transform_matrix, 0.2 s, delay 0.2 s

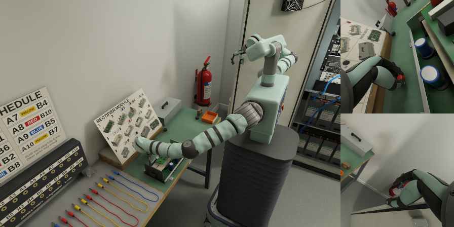R 297 -407 371, 0 0 -100, 98 -18 0, 39, tips 13 14 105, 20 64 106, 5 65 105. L 534 396 18, 1 1 -100, -50 87 0, 8, tips 13 -27 104, 20 -48 105, 5 -47 106. Base. Camera -122 1123 995, 46 -68 -57, -85 -53 -4
right matrix: 0.179 0.984 0.000 0.297 0.984 -0.179 -0.001 -0.407 -0.001 0.001 -1.000 0.371; gripper: 0.039; thumb: 0.013 0.014 0.105; index: 0.020 0.064 0.106; middle: 0.005 0.065 0.105
left matrix: -0.866 -0.501 0.006 0.534 -0.501 0.866 0.007 0.396 -0.009 0.004 -1.000 0.018; gripper: 0.008; thumb: 0.013 -0.027 0.104; index: 0.020 -0.048 0.105; middle: 0.005 -0.047 0.106
base: 0.000 0.000 0.000

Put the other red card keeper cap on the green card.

right matrix: 0.179 0.984 0.000 0.297 0.984 -0.179 0.000 -0.407 0.000 0.000 -1.000 0.371; thumb: 0.013 0.013 0.105; middle: 0.005 0.064 0.105
left matrix: -0.865 -0.501 0.006 0.488 -0.501 0.865 0.007 0.417 -0.009 0.003 -1.000 0.081; gripper: 0.000; thumb: 0.013 -0.036 0.102; index: 0.020 -0.044 0.104; middle: 0.005 -0.043 0.103
